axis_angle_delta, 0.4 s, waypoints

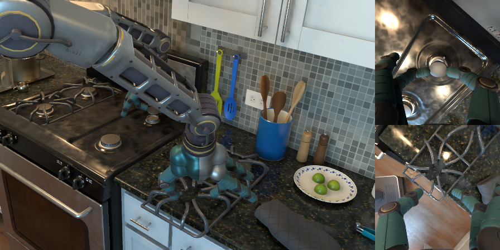R 846 74 129, 8 36 -93, 100 -8 5, 89, tips 0 -60 232, 37 164 207, 0 58 235, -37 164 207. L 776 760 51, -3 22 -98, 99 -15 -7, 43, tips 0 39 210, 37 -124 232, 0 -33 211, -37 -124 232. Camera 638 -855 877, 16 86 -48, 99 -15 6

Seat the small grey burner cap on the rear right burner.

right position: 0.0 0.0 0.0; gripper: 9.0; thumb: 0.0 0.0 0.0; index: 0.0 -0.1 0.1; middle: 0.0 0.0 0.0; ring: 0.0 0.0 0.0
left position: 0.0 0.0 -2.3; rotation: 0.35 -0.91 -0.23 0.1; gripper: 2.8; thumb: 0.0 -0.8 -0.3; index: 0.0 0.0 0.0; middle: 0.0 1.4 -0.6; ring: 0.0 0.0 0.0
